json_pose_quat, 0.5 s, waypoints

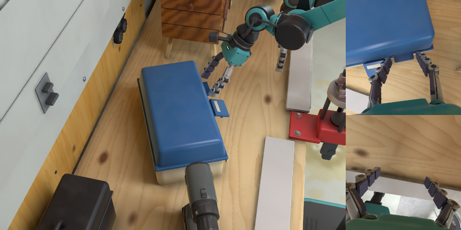R 486 -179 62, 0 0 -100, 0 -100 0, 116. L 693 47 118, 46 21 -86, 42 -91 0, 70. Camera 577 949 1004, 17 -64 -75, -97 -24 -2
{"right": {"position": [0.486, -0.179, 0.062], "rotation": [0.000, -1.000, 0.000, 0.001], "gripper": 0.116}, "left": {"position": [0.693, 0.047, 0.118], "rotation": [0.058, -0.943, -0.207, -0.255], "gripper": 0.070}}

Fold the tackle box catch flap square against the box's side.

{"right": {"position": [0.485, -0.179, 0.062]}, "left": {"position": [0.681, 0.042, 0.137], "rotation": [0.058, -0.941, -0.205, -0.263]}}
